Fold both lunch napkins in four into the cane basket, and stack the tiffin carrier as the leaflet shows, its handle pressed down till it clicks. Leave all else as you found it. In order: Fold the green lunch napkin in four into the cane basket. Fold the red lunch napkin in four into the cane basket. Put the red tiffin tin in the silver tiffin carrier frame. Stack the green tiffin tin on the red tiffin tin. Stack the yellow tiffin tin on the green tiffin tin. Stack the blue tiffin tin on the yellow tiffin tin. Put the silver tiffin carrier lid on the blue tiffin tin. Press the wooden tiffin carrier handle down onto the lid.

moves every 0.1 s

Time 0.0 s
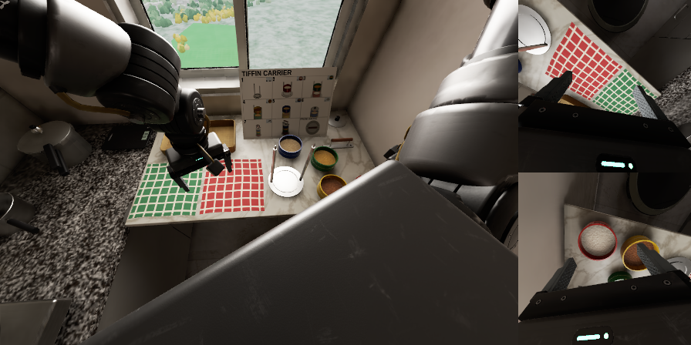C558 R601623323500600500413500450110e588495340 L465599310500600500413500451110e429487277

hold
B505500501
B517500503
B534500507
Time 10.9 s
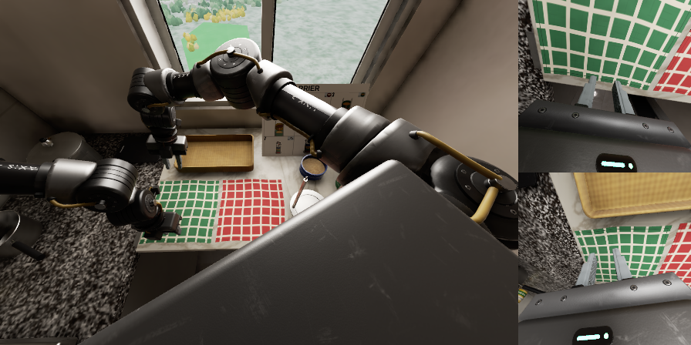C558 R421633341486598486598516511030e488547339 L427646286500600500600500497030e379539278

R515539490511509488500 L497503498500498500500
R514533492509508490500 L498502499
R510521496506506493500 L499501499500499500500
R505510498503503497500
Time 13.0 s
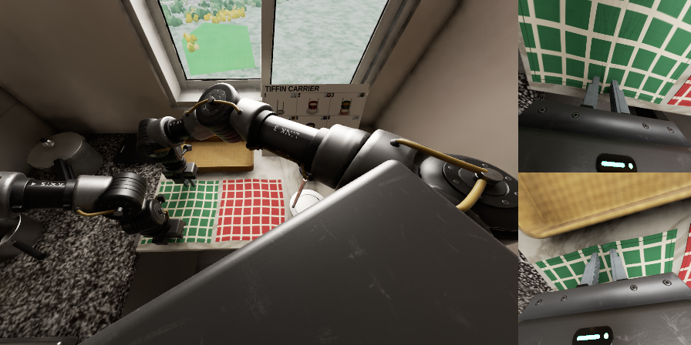C558 R426658338500600501600500500020e480562330 L426658286499600500600501500020e377553277

R500502500499500500495 L499502500500500500495
hold
R500502500500500500495 L499501500500500500495
hold
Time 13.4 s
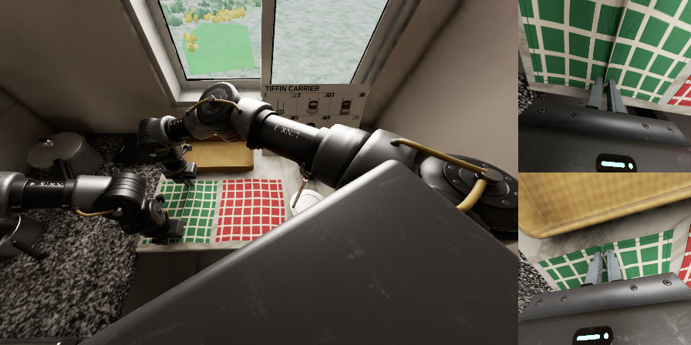C558 R426658338500600500600500499010e481562330 L426658286500600500600500499010e377553277

R500502500500500500497 L499501500500500500497
hold
R501502500500500500497 L500502500499500500497
hold
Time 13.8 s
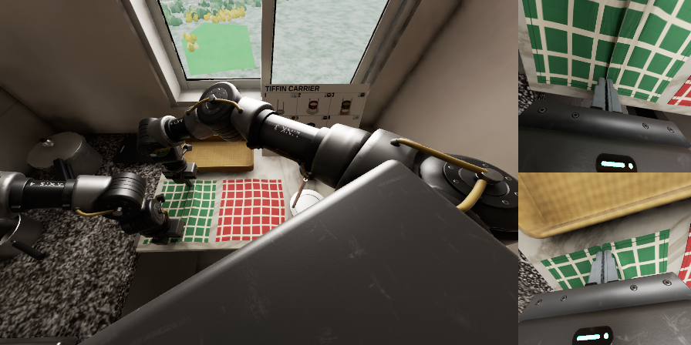C558 R426658338500600500600500499002e481562330 L426658286500600500600500499002e377553277

L500501500500500500500
hold
hold
R500491500500500500505 L499490500500500500505
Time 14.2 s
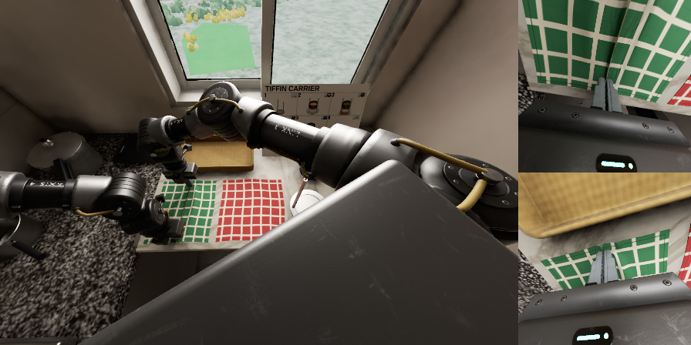C558 R426658338500600500600500500002e481561330 L426658286500600500600500499002e377553277

R498479500 L498478500
R494468501500500501500 L494467500
R491463500500500502500 L491463499
R486460500500500503500 L487461499
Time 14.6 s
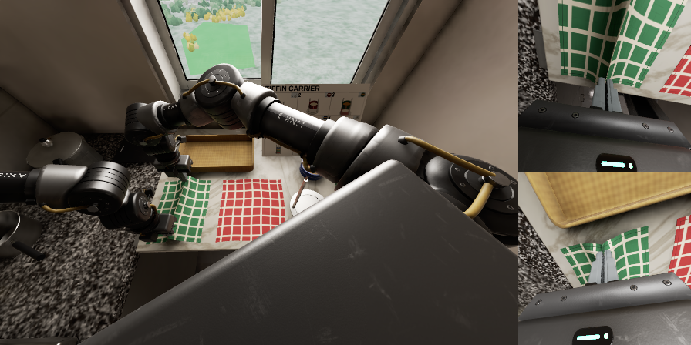C558 R424645338498600500600502500002e482554332 L423644285500600501600500499002e375543274

R484460500500500503500 L484461499
R482460500500500503500 L482461500e489462481
R482461500500500503500 L482461500
R484466500500500503500 L485466500
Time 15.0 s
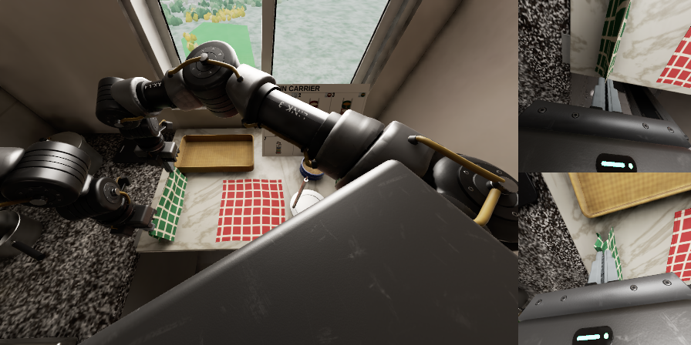C558 R417628338493600500600507499002e480544330 L416628286500600501600500499002e370528266

R488473500500500503500 L488474499
R493485500 L493486500
L498495501
hold
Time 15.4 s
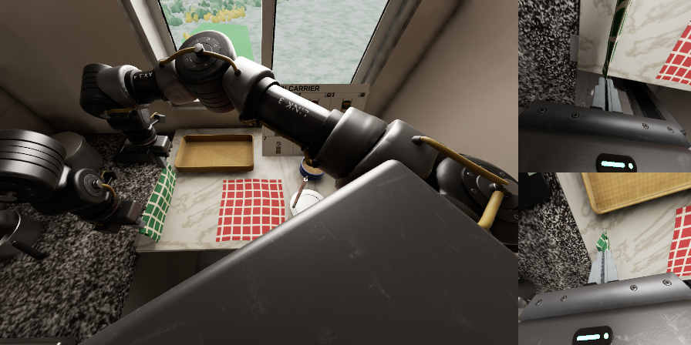C558 R414623338491600500600509499002e479540329 L414623286500600500600500499002e368522262

hold
hold
hold
hold
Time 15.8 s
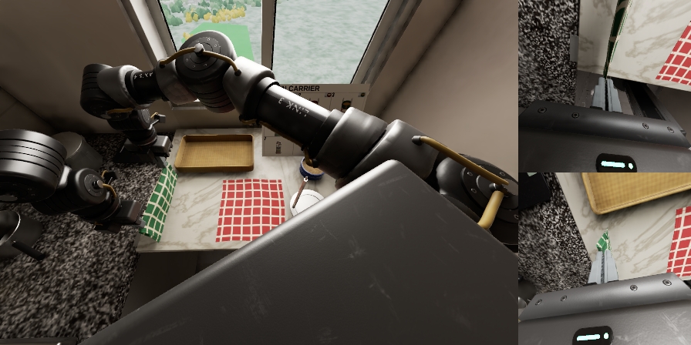C558 R414623338491600500600509499002e479540329 L414623286500600500600500499002e368522262

L501500499
hold
hold
hold
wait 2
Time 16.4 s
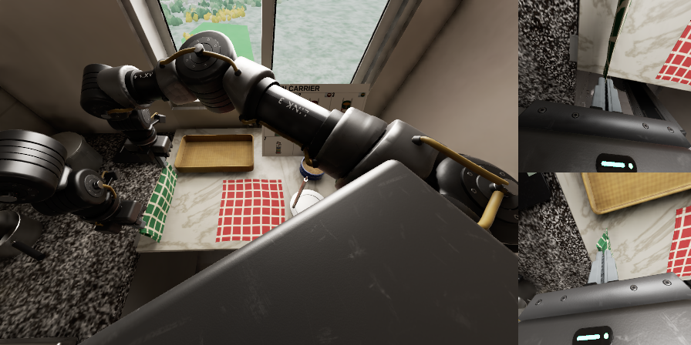C558 R414623338491600500600509499002e479540329 L414623285500600500600500499002e368522262

R512509500500500498490 L510509499499500500490
R523518500500500497500 L521519499499500499500
R531525501499500497500 L530525500500500497500
R533526502499500498500 L533525501500500496500
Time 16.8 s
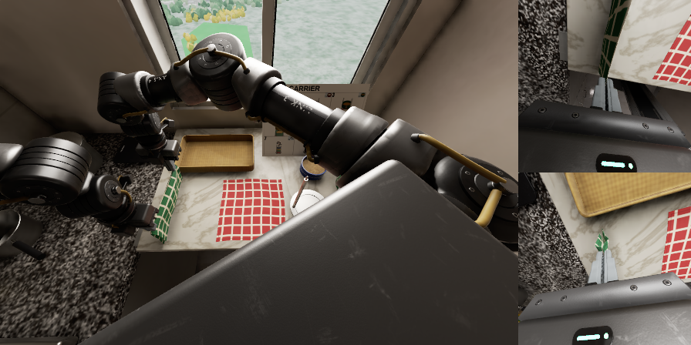C558 R422629338495600500600505499002e484543335 L421630285502600500600498499002e371528268

R533527500500500498500 L533526500500500495500
R533527499500500498500 L532527498500500495500e514527519
R532526499500500498500 L532527498500500495500
R532527499500500498500 L532527499500500495500
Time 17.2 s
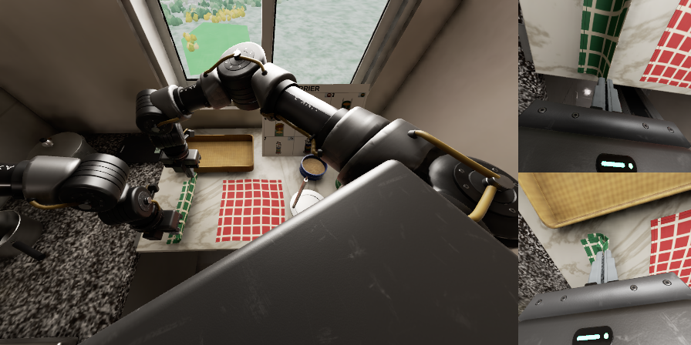C558 R435641338497600500600503499002e494549344 L435641285508600500600492499002e378540277

R532527500 L533526500500500495500
R532526500500500498500e521514513 L533526500500500495500
R530523500e517510511 L530523499500500495500
R525519500500500499522e514510509 L524518499500500496522
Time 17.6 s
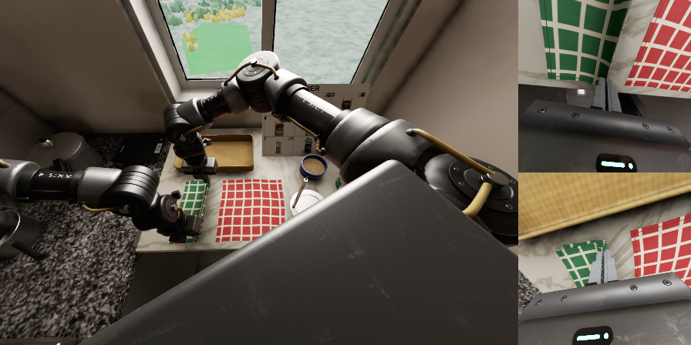C558 R448651337499600500600501499002e501555349 L448651285515599499599485499002e384553281

R515512500 L514511499501500497500
R506506499
L500501500
hold
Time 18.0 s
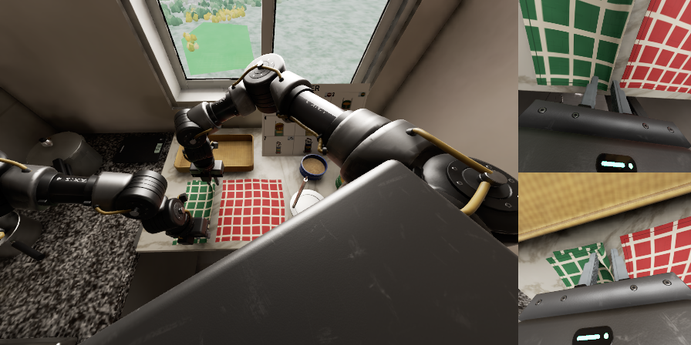C558 R452654338500600500600500499024e505557350 L451654285517598500598483499024e385556282

hold
hold
hold
hold
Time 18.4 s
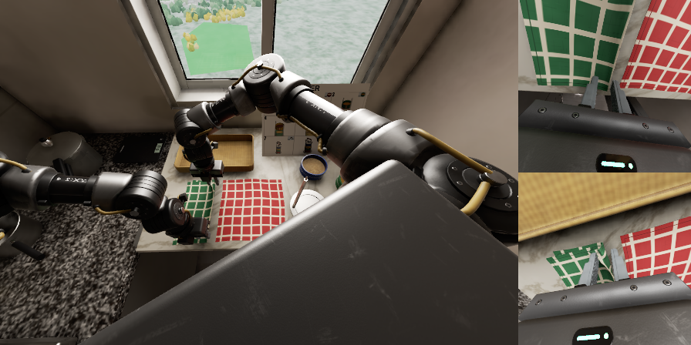C558 R452654338500600500600500499024e504557350 L451654285518598500598482499024e385556282

hold
R499493500500503500500 L499491500500494500521
R499487499500507500521 L496482500500489501500
R499484495499510500500 L489483499500484501500
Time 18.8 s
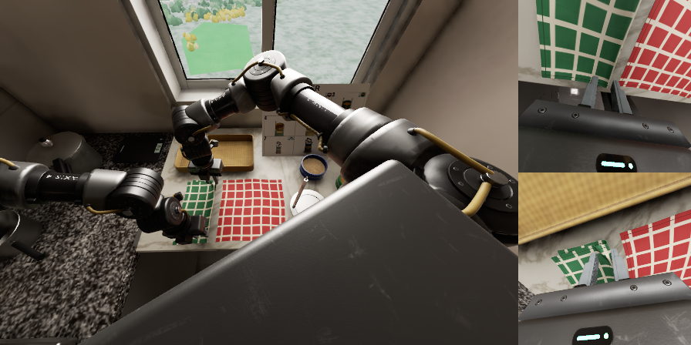C558 R451651337500600500600500493026e505556351 L450649285517599502598483509032e385553282

R500487491498512500500 L482490498499482501500
R498491487497513500500 L477495497499480502500e485489490
R497495485497513500500 L475496497499481502500e485489489
R497497483496513501500 L476497498499481502500
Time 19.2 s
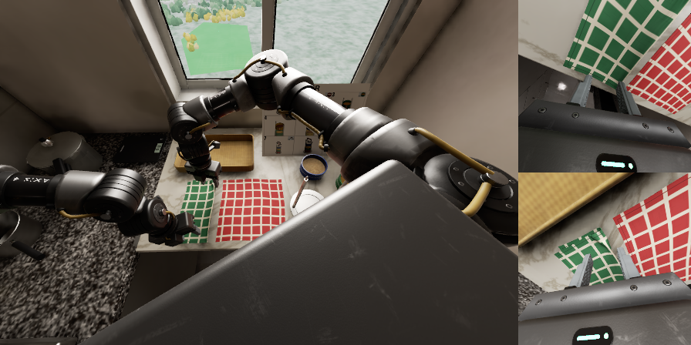C558 R451647332499600496597500475045e505555351 L441647284514599505592485536045e379549278

R498497483496514501500 L476497498499480502500
R497497483496514501500 L477497498499480502500
R495497482497513501500 L478498498499481502500
R494497481497513502500 L478499500499481502500
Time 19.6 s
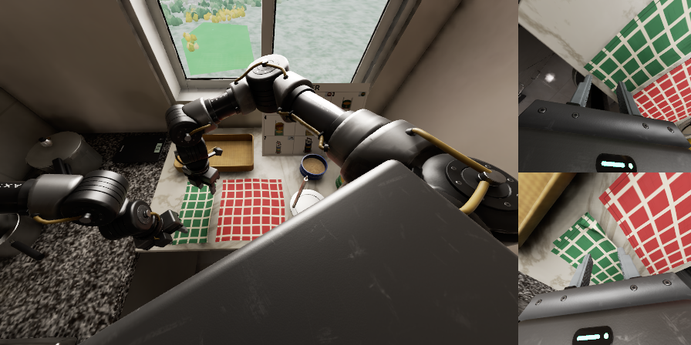C558 R449646325496600492590500456045e506557351 L431646283510599507579488561045e372547272

R493498480496513502500 L479499501499480502500
R493499481496514502500 L480498501499480502500
R492498480497514502500 L480498500499480502500
R491498480497513502500 L481499500498481501500
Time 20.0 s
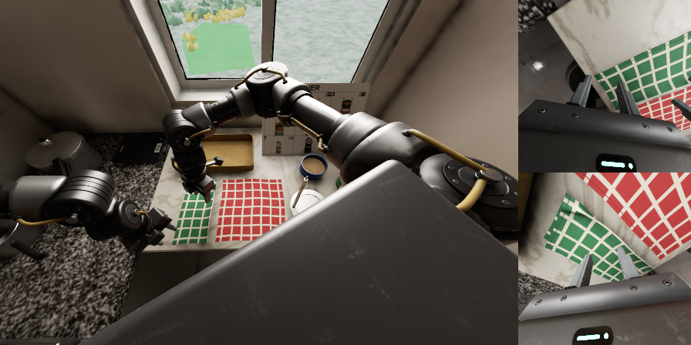C558 R446645317491599488580500440045e505560350 L423645283505600507559491581045e368545268

R490499479497513502500 L482499500498481501500
R488499479497513503500 L484499501498481501500e496494495
R488500480497513503500 L485500501498481501500
R488500480497514503500 L485500502498480501500
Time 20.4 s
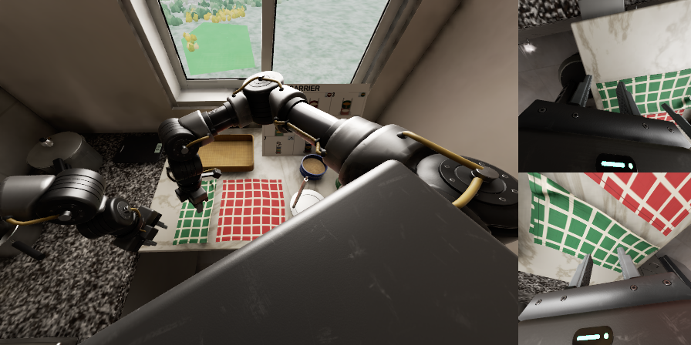C558 R441646308484598486567500426045e503564348 L416646284502600505534494594045e366544265

R487500480498514503500 L486500501499480501500
R485500479498513503500 L486500501499480501500
R484500480498513503500 L487500500498481501500
R483500481498513503500e488505490 L488501500498481500500
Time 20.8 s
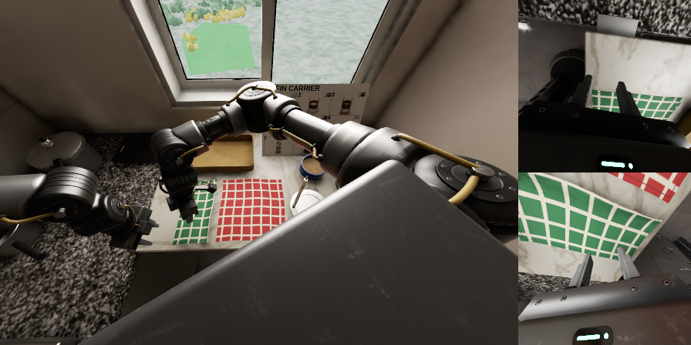C558 R435645300478597487551500414045e499568345 L411646285500600503507497600045e364543262

R483500482498513503500e488506489 L490501500498481500500
R483501482498513504500e487505488 L491502500498480500500
R483501483498513504500e488507488 L491501500498481500500
R486501486499510503500 L493501499498484500500
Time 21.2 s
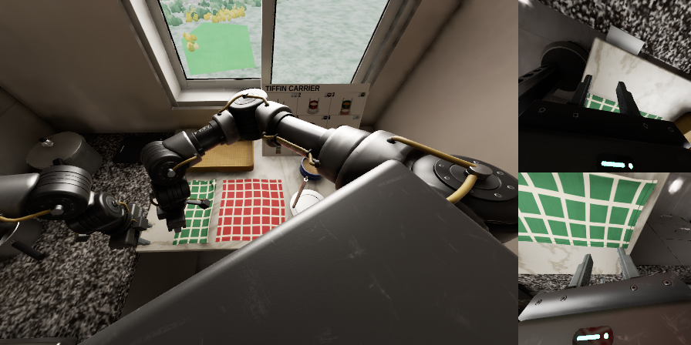C558 R428646293471595489534500406045e494570340 L407646284500600500479500598045e362544260

R490500489499507502500 L494501500499488500500
R495500494500504501500 L496501500500493500500
L499500500500497500500
hold
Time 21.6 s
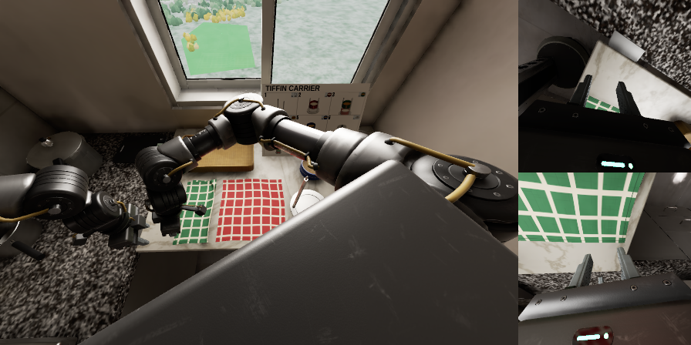C558 R426646291469595491529500404045e492572337 L405647284500600500470500595045e361544258

hold
hold
hold
B500500496
B500500483
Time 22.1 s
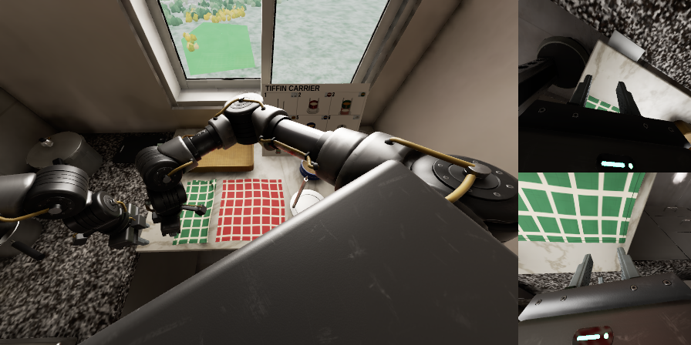C558 R426646291469595491530500404045e492571338 L405646284500600500470500596045e361544259

B500500464
R502500502 B500500447
L502500503 B500500438
L502500502 B500500434
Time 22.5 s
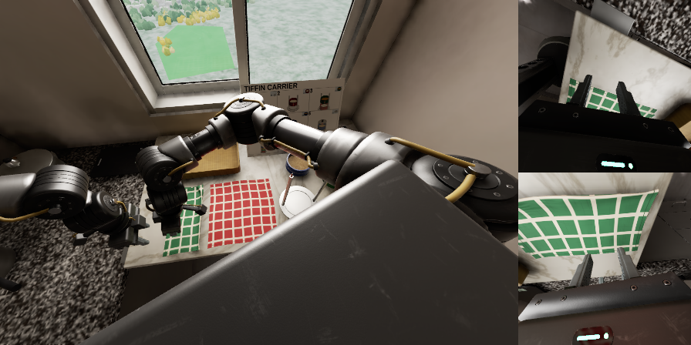C558 R426646291469595491530500404045e492571338 L405647284500600500470500596045e361544259

B500500437
B500500447
B500500461
B500500480
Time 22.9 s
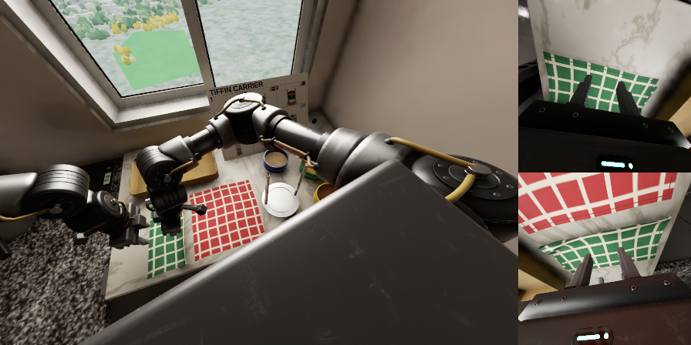C558 R426646291469595491530500404045e491572337 L405646284500600500470500596045e361544259

R499499499 L499500499
R498500498 L498500498
hold
hold
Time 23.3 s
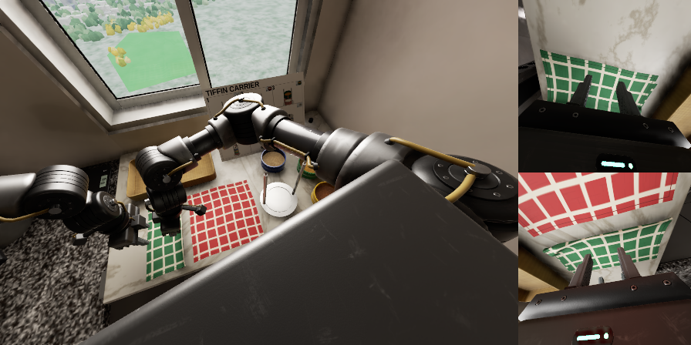C558 R426646291469595491530500405045e492572338 L405647284500600500470500596045e361544259

R501499501
hold
hold
hold
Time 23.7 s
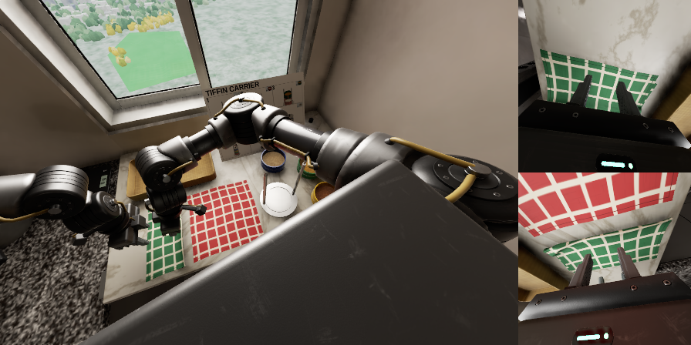C558 R425646291469595491530500404045e491571337 L405647284500600500470500596045e361544258

R500512498500499500500 L500512497500499500500
R500524496500498500500 L500524495500498500500
R500529496 L500528496
R500524498500499500492 L500523499500499500492
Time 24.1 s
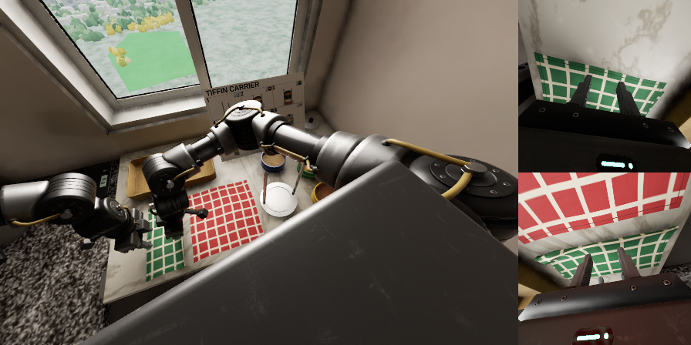C558 R425653290470595490531500405045e492577336 L405654283500600500469500595045e361550258

R500515499 L501515499
R500506500500500501492 L501507499
R501503500
hold
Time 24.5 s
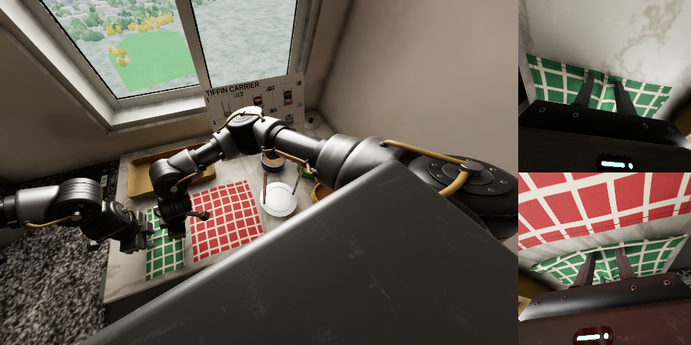C558 R425657290469594490532501405036e492579336 L405658283500600500468500595037e361554259

hold
R501503500500500499492 L500503500500500500492
hold
L500502499500500499497
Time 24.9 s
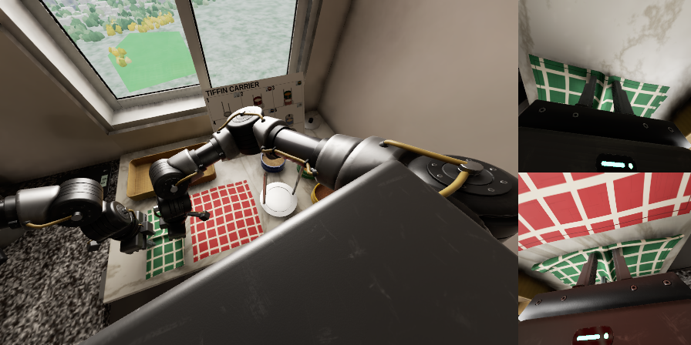C558 R425657290469594490532500405028e492579336 L405658283499600500468500595029e361554259

hold
R500503500500500500492 L499503500500500500493
hold
hold
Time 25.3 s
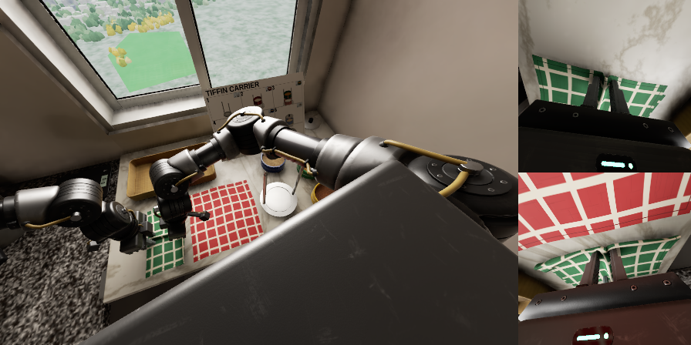C558 R425657290468594490532501405020e492580336 L405658283499600500468499595019e361554259

R500503501499500499500
hold
hold
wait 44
R500503500500500500492 L500503500500500499492
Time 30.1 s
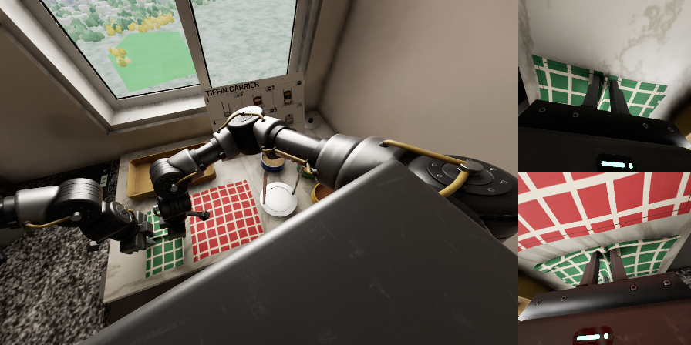C558 R425657290469594489532500405020e493579336 L405658283499600500468499595019e361554259

hold
hold
R500503501500500499500
R501503501500500499497
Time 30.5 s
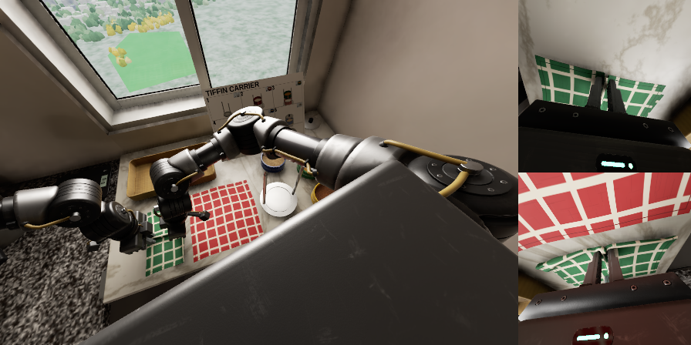C558 R425657290469594490532500405013e493580336 L405658283500600501468500595012e361554258

hold
R500503500500500500496 L500503500499500500495
hold
R501503501500500499497 L500503499500500500497
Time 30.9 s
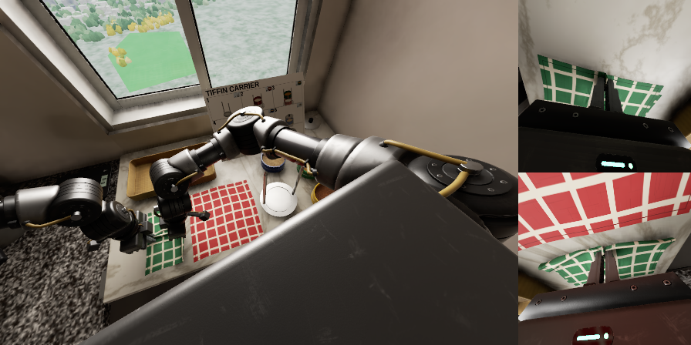C558 R425657289469594490532500405005e493580336 L405658283500600500468500595005e361554259

hold
hold
hold
hold
hold
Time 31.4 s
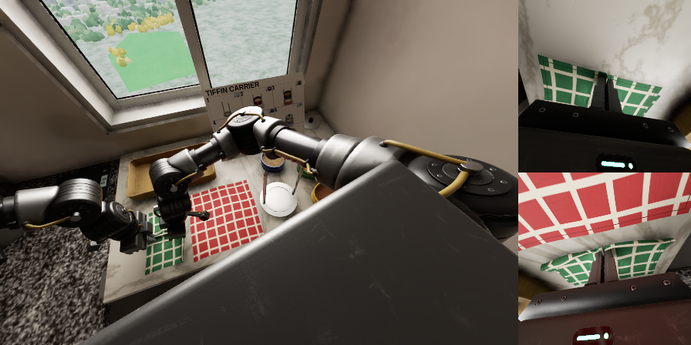C558 R425657289469594489532500405002e493580336 L405658283500600501468499595003e361554259

R500489501 L499489500
R500474502 L499474500e499476500
R499459503501500500500 L498459502
R500452504502500501500e493463507 L499451503501500501500
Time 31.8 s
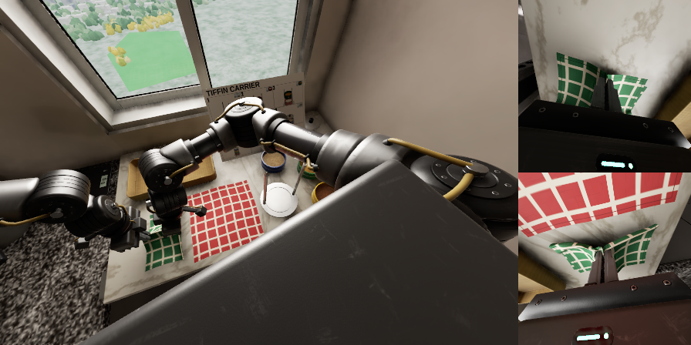C558 R425645290469594490532501405002e492574337 L405646283500600501468499595003e361546258

R499447507503500501500e491446508 L498447507502500501500
R496447513503500500500e492438506 L495447512503500501500
R490454525504500500500e499443507 L488454525504500502500
R484464538504500501500e504458506 L483464538504500502500
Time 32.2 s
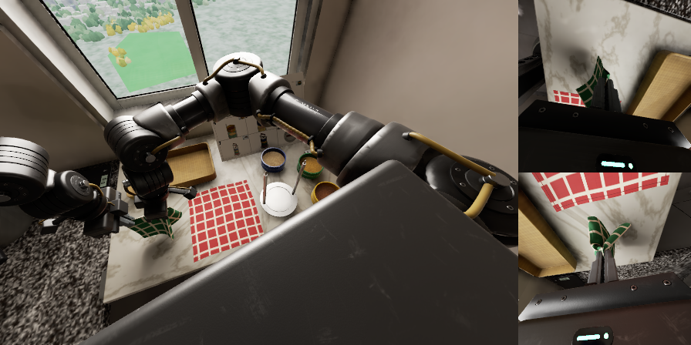C558 R422625298467594495532506405002e489551340 L402626291498600506469494595003e360529255

R480477548504500501500e507474506 L479477547504500502500
R478484554504500502500 L477483553504500502500
R478488555505500502500 L477488554505500502500e509495513
R477488556505501502500e501493501 L476488555505500502500e511494517
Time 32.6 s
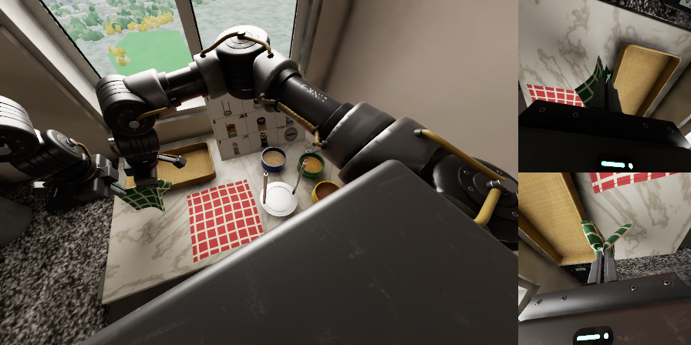C558 R413617318465594500532512406002e492542342 L393618312497599511469488594003e364525257

R478495555506501502500e498499498 L477494554506500502500e513501520
R479502555506500502500 L478500554506500502500e515508522
R480507556507500502500 L479507555507500503500e516511523
R481512558507500502500 L480511556507500503500
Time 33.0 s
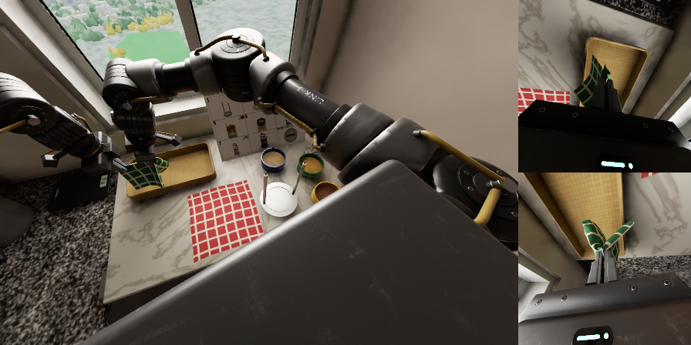C558 R404618341463593508531520407002e490542341 L384619334494598519469480593003e370527266

R482515557508501502500 L481514556508500503500
R483516554508501503500 L483515553508500503500
R488522540507500502500 L487522539507500503500
R494530523505500501500 L493529522505500502500
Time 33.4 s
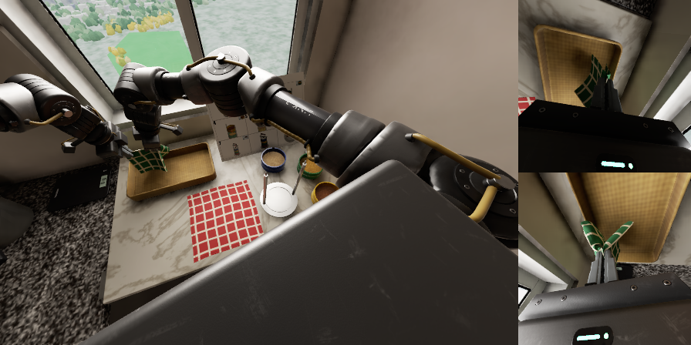C558 R398625359461591515531529409002e485547335 L379626353491596527470471591003e378535276

R501535500 L500534499
R506535483500500500500 L505534483500500500500
R509534474498500500500 L508533473498500500500e489514491
R510531474497501499500 L509531472497500499500e492511493
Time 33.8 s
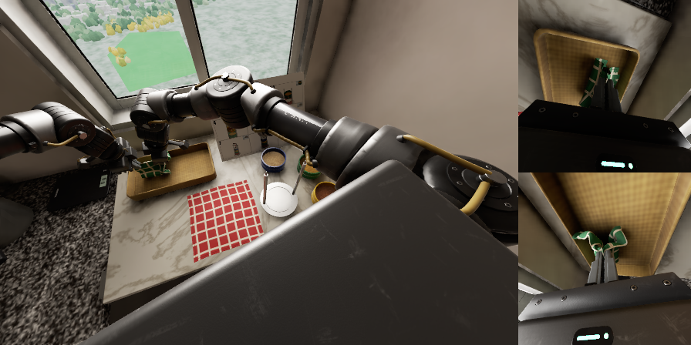C558 R401639353461591515530528409002e486556336 L381639346491596527470472591003e376543275

R511531473496500499500 L509531473496500499500e492515494
R510530474497500499500 L508530474497500499500e492515493
R509529475497500498500 L508529474497500499500
R508523479497500498515 L507523478497500499515
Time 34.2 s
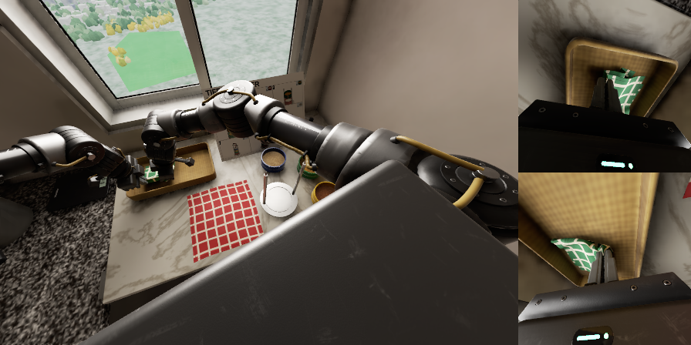C558 R404650342462592511530523408002e488564336 L384651336493597522470476592003e372549272

R505514487 L504514487
R503506495 L502506495
hold
hold
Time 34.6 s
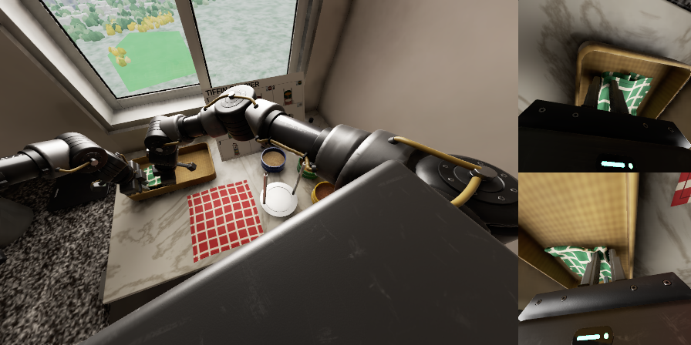C558 R405653340463592510531522407017e488567336 L385654334493597521470478593018e372551271

hold
R499500500
hold
hold
R501500500
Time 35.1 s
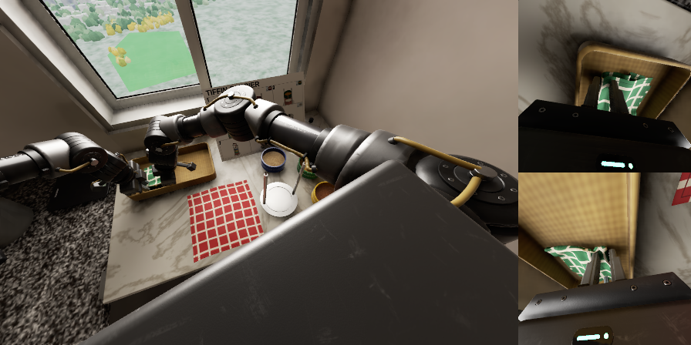C558 R405653340463592510531522407017e488567336 L385654334493597521470478593018e372551271

Re499497500
hold
hold
hold
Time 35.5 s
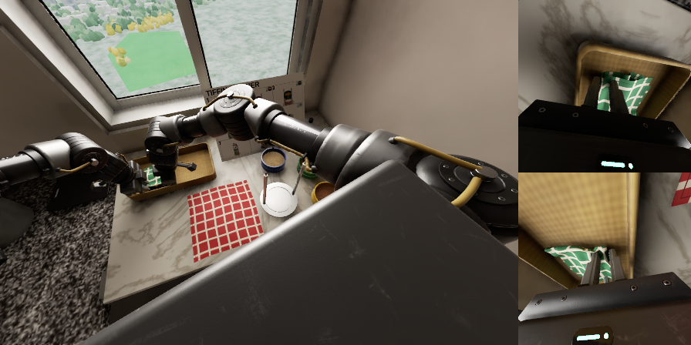C558 R405653340463592510531522407017e488566336 L385654334493597521470478593018e372551271

R505488498 L502487496
R509475494500500499500 L503474491499500500500
R513464487499500496500 L506462483498500500500
R515461479498500493512 L510460475496501499512
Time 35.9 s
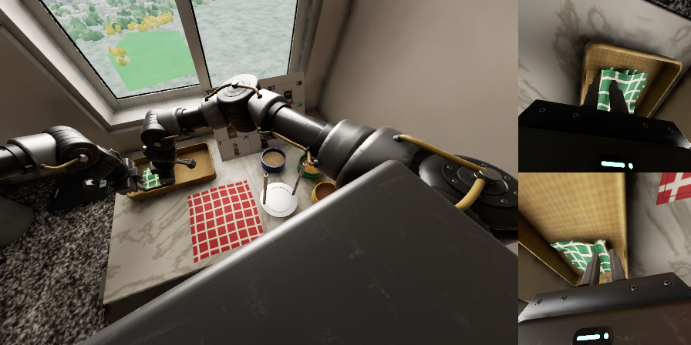C558 R408645338465593509531521407017e490561339 L386645330493598520470479593018e369545268

R520466479498495491500 L516465471495506498500
R526476484498489491500e503475507 L522477469494512499500
R530489493499484493500 L526490472495517499500e498485495
R532497500499482495500 L528498477497519499500
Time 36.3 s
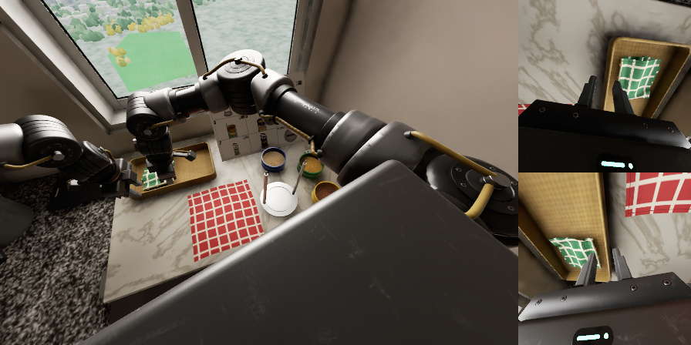C558 R418634332474597504545516412029e493550343 L394635319497599515484485598030e367535265

R532502502499481496500 L529501479498519500500
R529502502500481496500 L529502478498519500500
R527503502501481496500 L531502477497520500500
R525503502501482496500 L532503477497519500500
